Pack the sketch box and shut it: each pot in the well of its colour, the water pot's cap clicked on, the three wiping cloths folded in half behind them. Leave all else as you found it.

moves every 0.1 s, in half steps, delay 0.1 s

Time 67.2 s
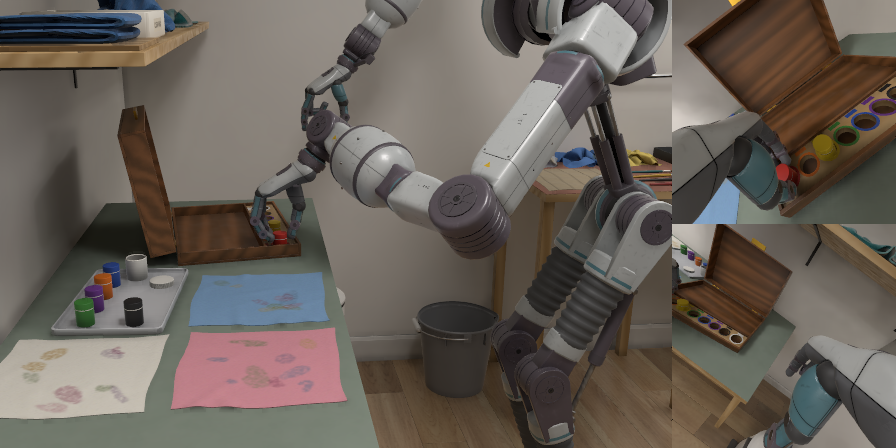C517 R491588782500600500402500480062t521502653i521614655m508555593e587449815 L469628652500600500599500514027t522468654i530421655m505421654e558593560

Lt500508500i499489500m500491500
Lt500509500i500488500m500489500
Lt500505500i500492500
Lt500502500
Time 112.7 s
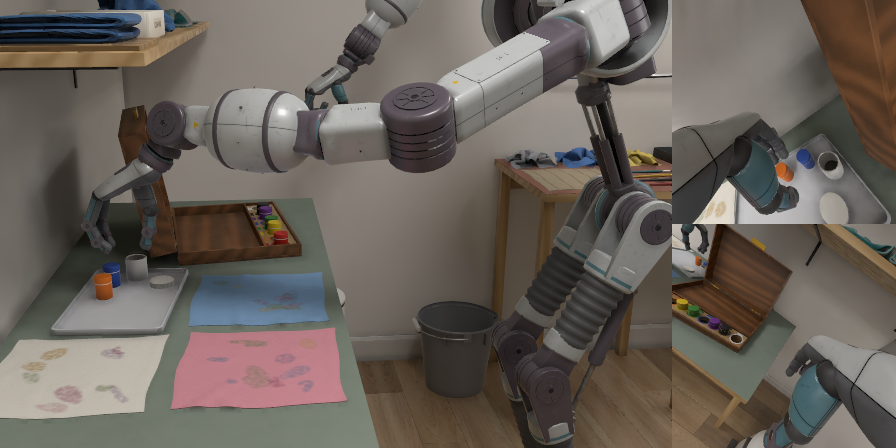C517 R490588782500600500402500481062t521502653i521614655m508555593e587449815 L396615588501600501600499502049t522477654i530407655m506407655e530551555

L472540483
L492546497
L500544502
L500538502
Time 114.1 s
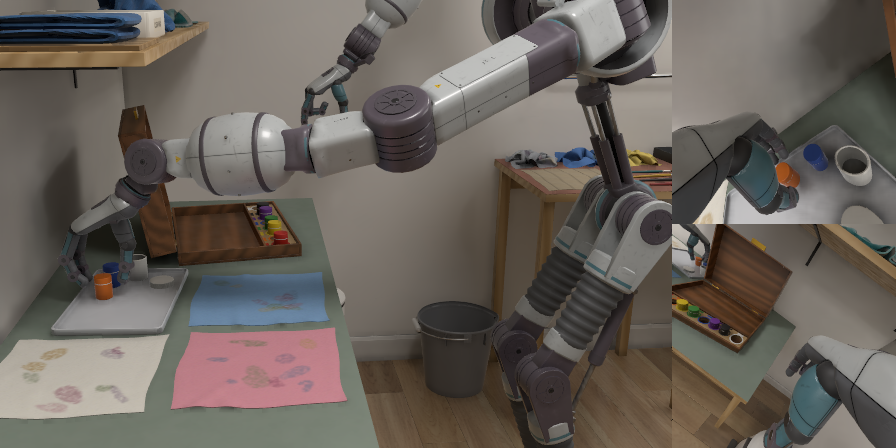C517 R491588782500600500402500480062t521502653i521614655m508555593e587449815 L390629584500600500600500501046t522475654i530409655m506408655e527556563

Lt500494500i500506500m500506500
Lt500495500i500507500m500506500
Lt500495500i500507500m500506500
Lt499495500i500507500m500506500
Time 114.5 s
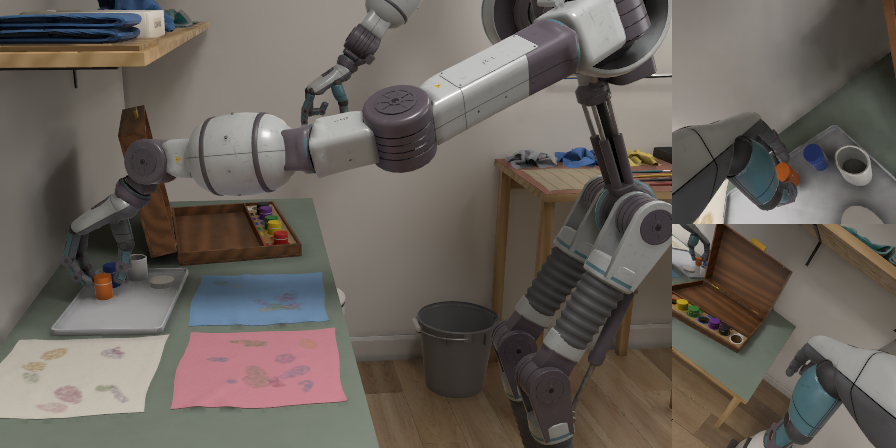C517 R491588782500600500402500480062t521502653i521614655m508555593e587449815 L390629584500600500600500501031t522468654i530417655m506416655e527556563

Lt499495500i500507500m500506500
Lt500499500i500502500m500506500
Lt500496499i500504499m500501499
Lt501491498i500506498m500501499
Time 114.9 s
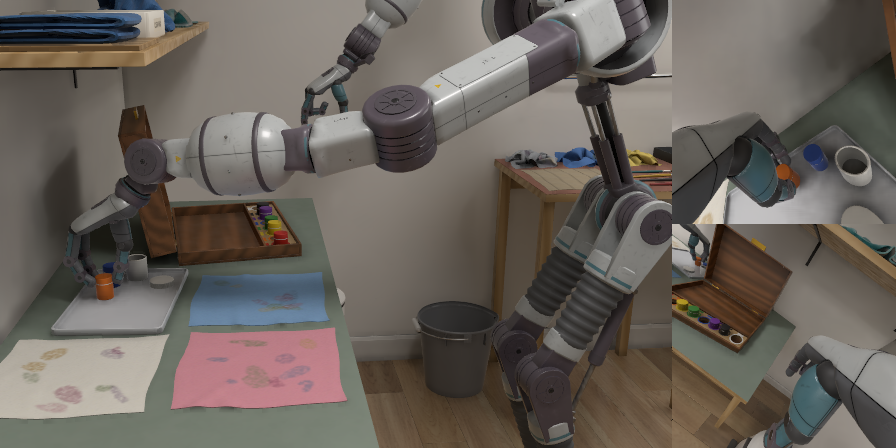C517 R491588782500600500402500480062t521502653i521614655m508555593e587449815 L390628584500600500600500501025t521467654i530422656m506422655e527555563

Lt501486496i500508497m500502498
Lt501487497
Lt501487497i499509498m500504499
Li499509498
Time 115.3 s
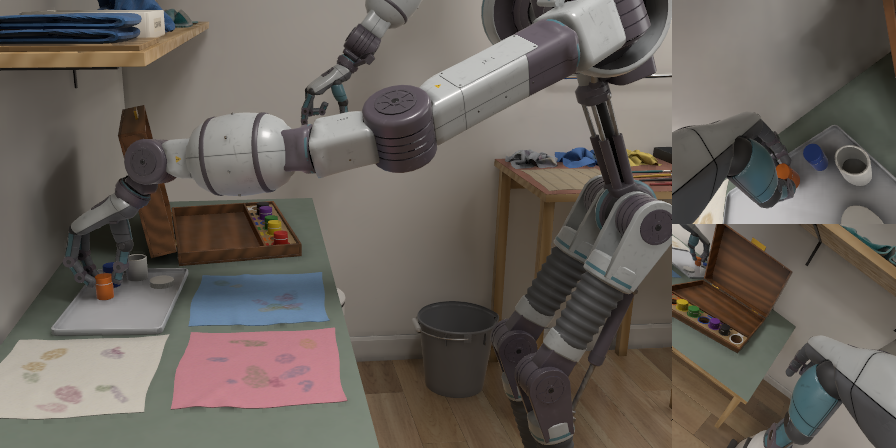C517 R491588782500600500402500480062t521502653i521614655m508555593e587449815 L390629584500600500600500501023t521465653i530422655m506421654e527556563

hold
Lm501505498
Lt501487497i500510497
hold
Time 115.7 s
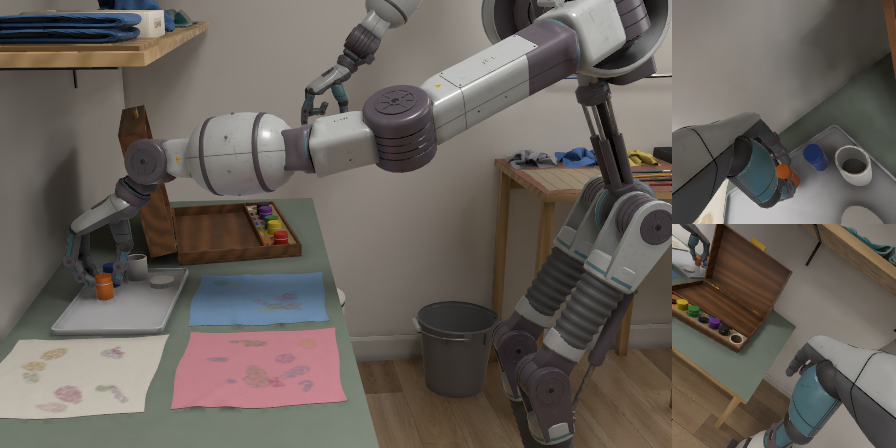C517 R491588782500600500402500480062t521502653i521614655m508555593e587449815 L390629584500600500600500501023t521465653i530423655m506421655e527556563

hold
L500494500
L500488500
L500474500
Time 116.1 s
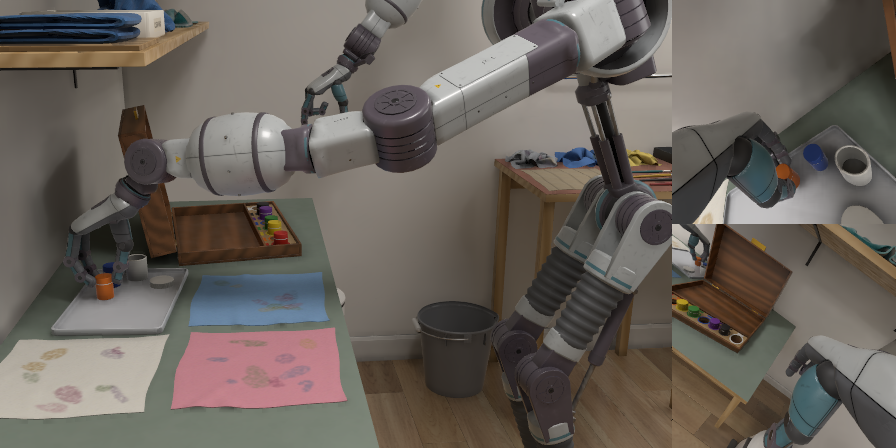C517 R491588782500600500402500480062t521502653i521614655m508555593e587449815 L390628584500600500600500501023t521465654i530423655m506421655e527555563

L502462498e501482482
L500446498e502474476
L504438501
L520440515
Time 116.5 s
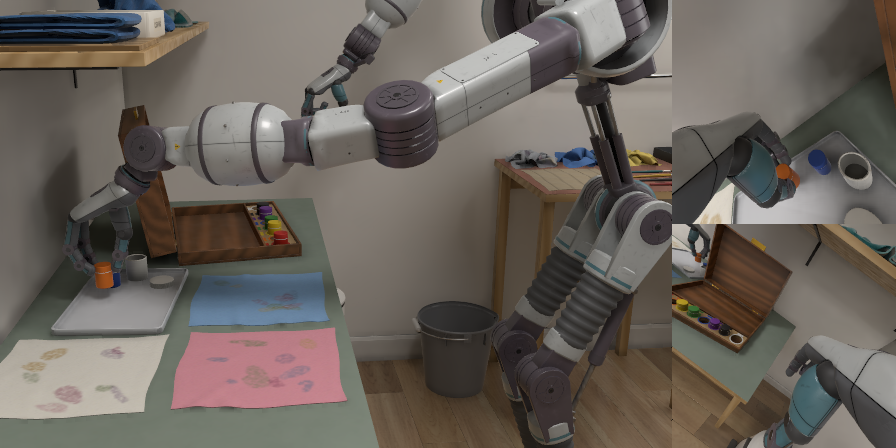C517 R491588782500600500402500480062t521502653i521614655m508555593e587449815 L390619584500600500600500501023t521465654i530423655m506421655e528551558

L540448529500498500500
L567466546
L588486557502496498500
L599498565e545518447
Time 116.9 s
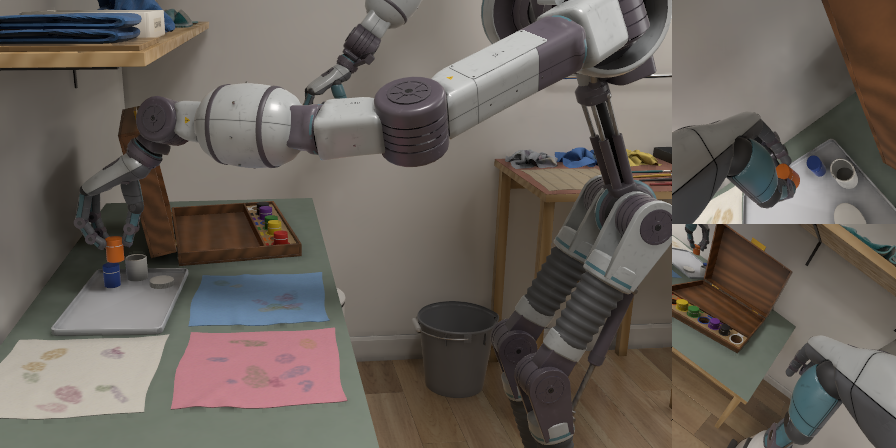C517 R490588782500600500402500480062t521502653i521614655m508555593e587449815 L400610591499600500600501503023t521465654i530423655m506421655e535553547

L596496567500496498500t502486496e540514454
L596496569e536514463
L598502571500498498500e533520473
L593500574500496498500e525518482
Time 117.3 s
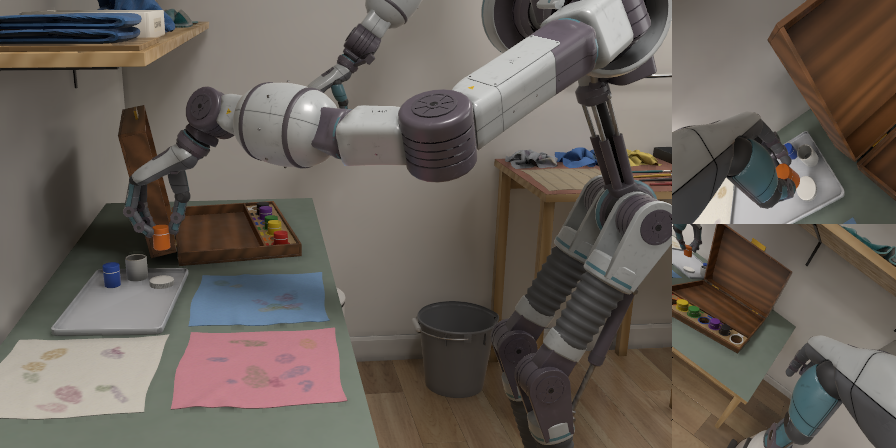C517 R491588782500600500402500480062t521502653i521614655m508555593e587449815 L420610604499600500600501505022t521465653i530423655m506421655e543556539

L591500578e517518493
L588502581500496498500e512522502
L583498585e504520511
L580504590501496496500e496524522
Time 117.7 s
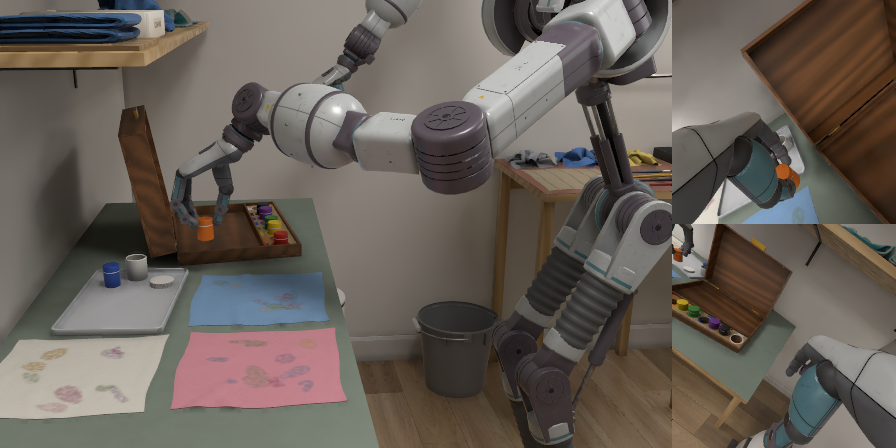C517 R491588782500600500402500480062t521502653i521614655m508555593e587449815 L438609620499600500600501508022t521465653i530423655m506421655e546560538

L573504595500496498500e489524531
L567506598500496498500e481526541
L564506602500496498500e477528551
L560504603e474528559
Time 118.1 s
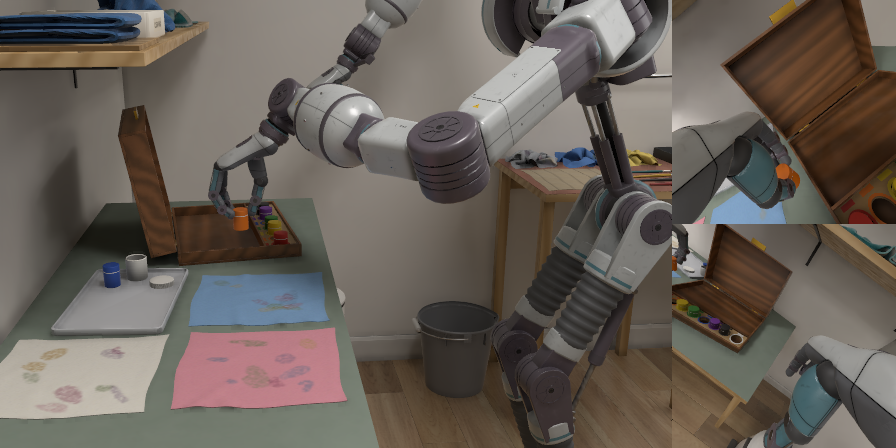C517 R491588782500600500402500481062t521502653i521614655m508555593e587449815 L453610639499600500599501511022t521465653i530423655m506421655e543566546

L558506603500496498500e475528563
L552516592e480528562
L542524576498496500500e485528554
L527536547
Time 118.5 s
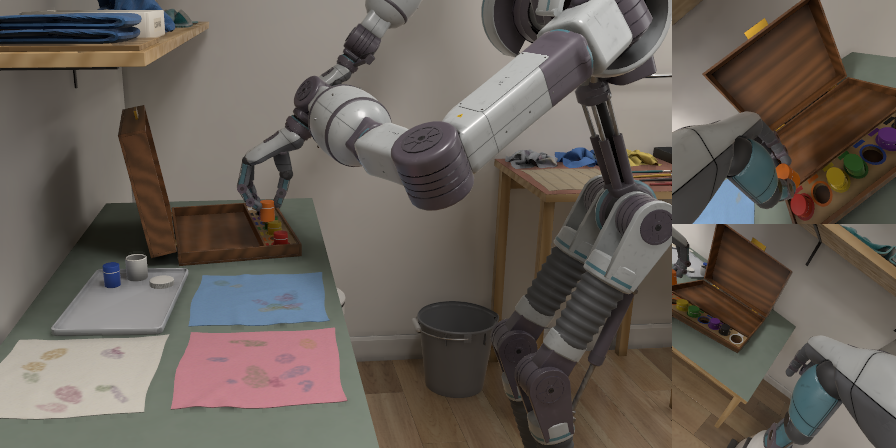C517 R491588782500600500402500481062t521502653i521614655m508555593e587449815 L464612658500600501599500513022t521465653i530423655m506421655e539571558

L511540520
L502536500
L500532498
L500522498
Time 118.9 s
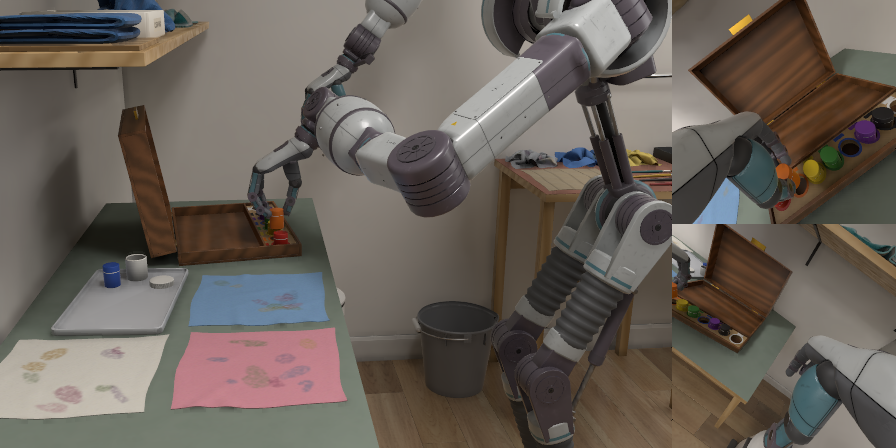C517 R490588782500600500402500480062t521502653i521614655m508555593e587449815 L467619663500600500599500514022t522465653i530423655m506421655e540575560

L500512500
L500504502
hold
hold
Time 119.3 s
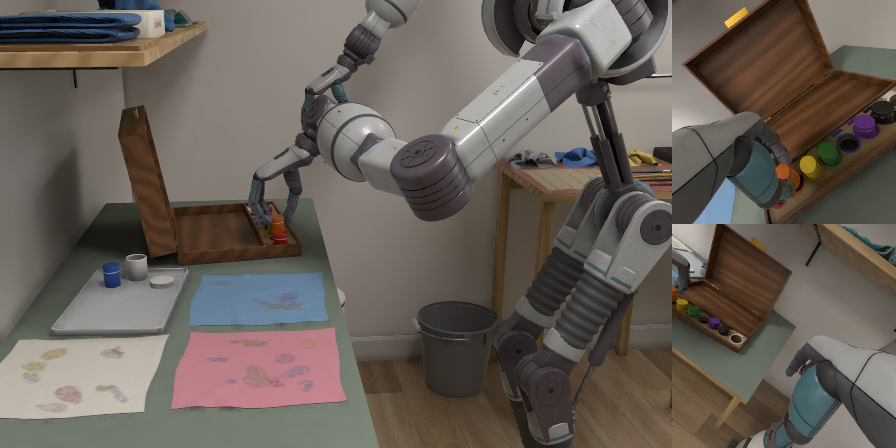C517 R491588782500600500402500481062t521502653i521614655m508555593e587449815 L467622663500600500599500514022t522465653i530423655m506421655e541576561

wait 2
L498502500
L498506500
L500510500
L500512500t502487497
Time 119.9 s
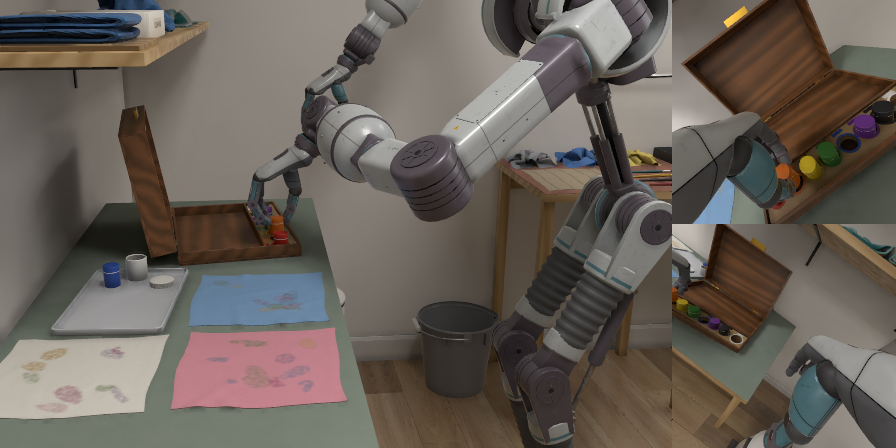C517 R491588782500600500402500480062t521502653i521614655m508555593e587449815 L466623663500600500599500514022t522465653i530423655m506421655e541577561

L500512500
L500512500e503500496
L500514502e501500496
L500512500
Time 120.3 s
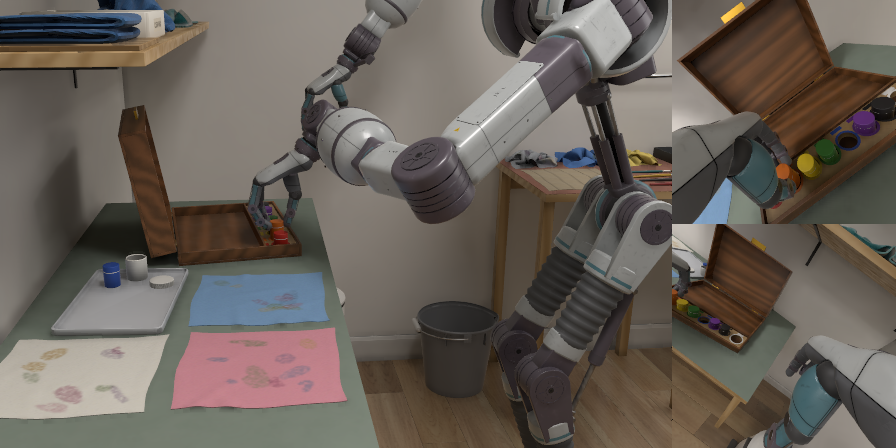C517 R491588782500600500402500480062t521502653i521614655m508555593e587449815 L466625663500600500599500514022t522465653i530423655m506421655e541577561

L502514500
L500510500
L500512500
L500512500
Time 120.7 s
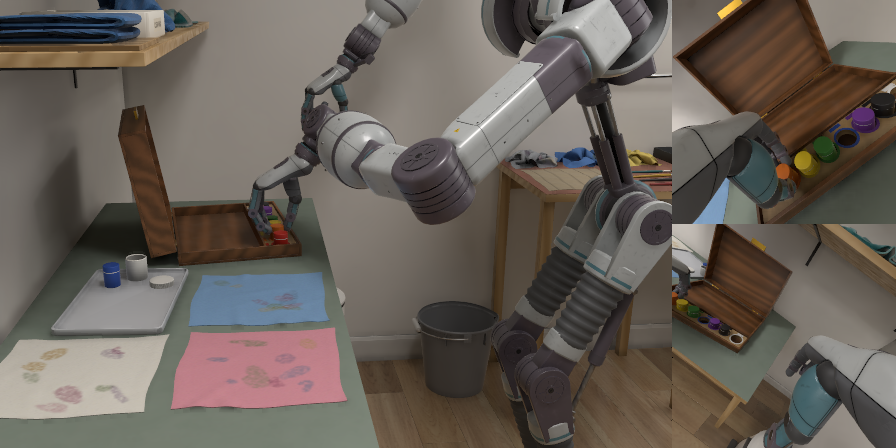C517 R491588782500600500402500480062t521502653i521614655m508555593e587449815 L466628663500600500599500514022t522465653i530423655m506421655e542578561

L500510500
L500500500
hold
hold
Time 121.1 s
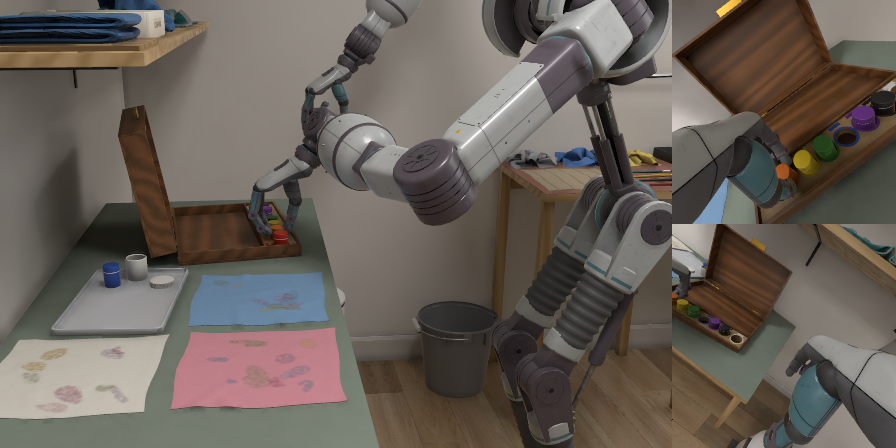C517 R491588782500600500402500480062t521502653i521614655m508555593e587449815 L466628663500600500599500514022t522465653i530423655m506422654e542578561

L500500500
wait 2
Lt501492498i499506498m500502499
Lt500499500i500501500m500501500
Lt500501500i500499500m500499500
hold
Lt500501500i500499500m500499500
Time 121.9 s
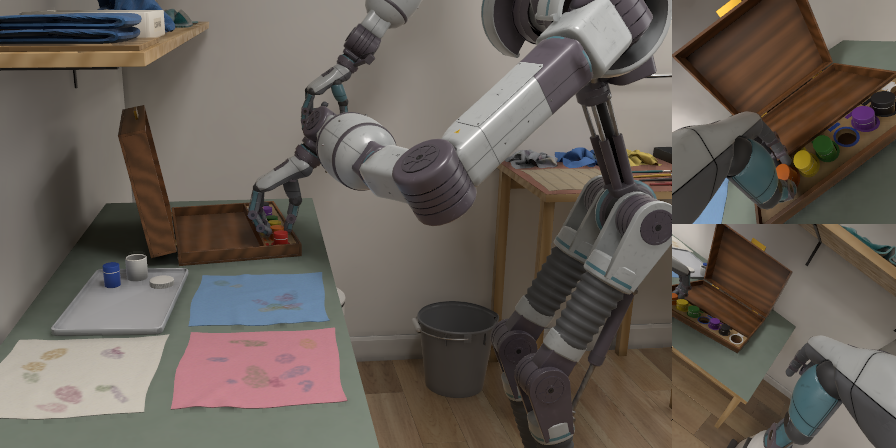C517 R491588782500600500402500480062t521502653i521614655m508555593e587449815 L466628663500600500599500514026t522468654i530421655m506420655e542578561

Li500499500m500499500
Lt500504500i500496500m500495500
Lt500508500i500489500m500492500
Lt500509500i500488500m500490500
Lt500505500
hold
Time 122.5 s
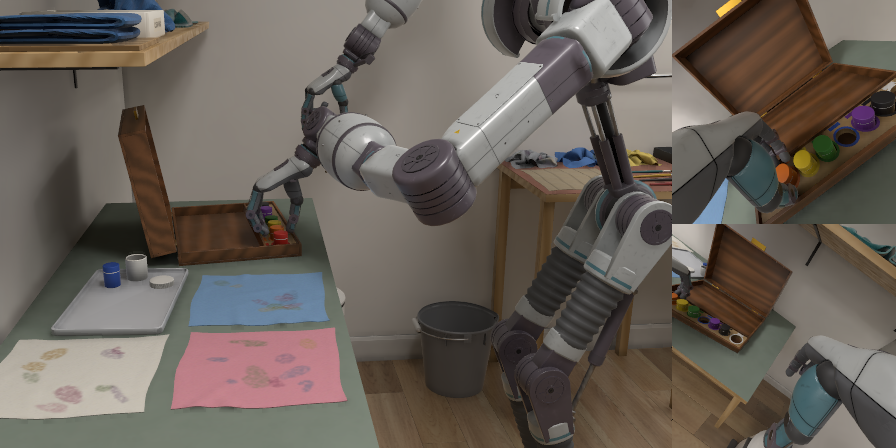C517 R491588782500600500402500480062t521502653i521614655m508555593e587449815 L466628663500600500599500514044t521475654i530410655m506411655e542578561

hold
Lt500499500
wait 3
L500494500
L500488500
L500474500
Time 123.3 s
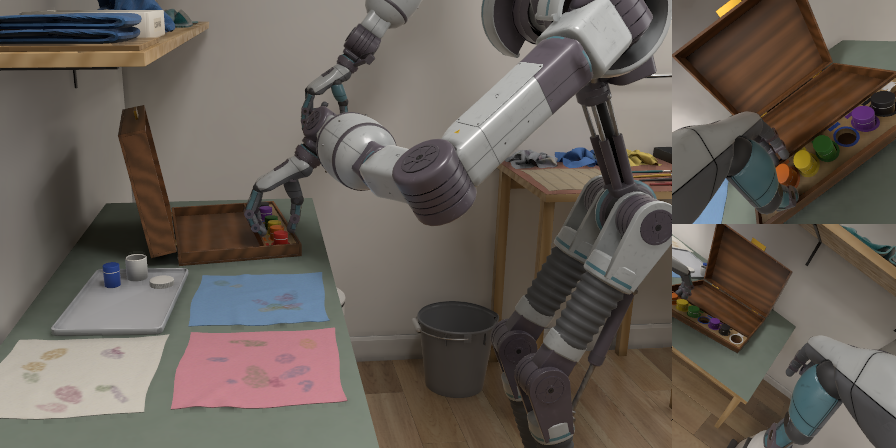C517 R491588782500600500402500480062t521502653i521614655m508555593e587449815 L466627663500600500599500514046t521475654i531408655m506409655e542578561

L500464500
L497450495
L492446487e488472486
L472452459502502500500e493466466
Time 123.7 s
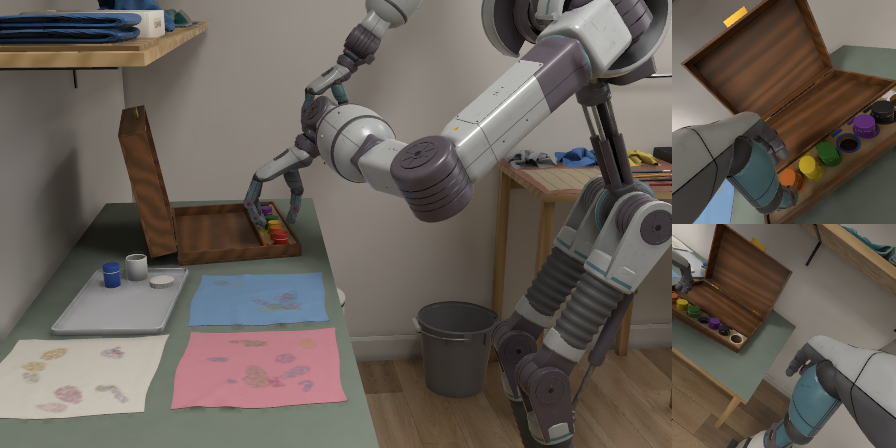C517 R491588782500600500402500480062t521502653i521614655m508555593e587449815 L466619662500600500599500514046t521475654i530408655m506409655e540575560

L455466432t500501500m500499500e504466452
L442484409500504498500e515470444
L437490404e517470446
L437498402500504500500e519472448
